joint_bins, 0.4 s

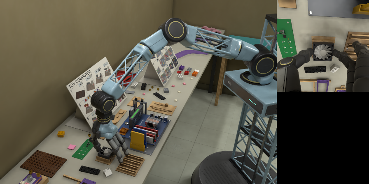R joints 14 67 34 69 -38 55 -115, 894 56 34, -1 0 -100, -76 65 1, 54, tips 0 -40 176, 30 94 177, 0 38 178, -30 94 177. Torso joints 516. Camera 1098 1171 1015, -27 -82 -50, -95 30 1

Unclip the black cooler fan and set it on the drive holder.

128 127 128 129 128 128 128 97 128 121 129 128 128 128 128 139 130 128 128 128 128
